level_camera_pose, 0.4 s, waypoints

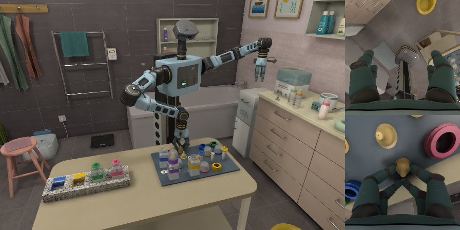R 52 731 1108, 0 100 0, -98 0 22, 23, tips 18 -18 131, 19 21 132, -19 6 132, -19 -7 132. L 583 388 1433, 0 100 0, -30 0 -95, 112, tips 19 66 131, 19 -66 131, -19 -66 131, -19 66 131. Base. Camera 757, 0 42 91, 100 0 0
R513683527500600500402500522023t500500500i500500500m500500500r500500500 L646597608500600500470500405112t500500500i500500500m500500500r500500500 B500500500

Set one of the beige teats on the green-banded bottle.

R513681527500600500402500522006t500508496i500485495m500485492r500514493
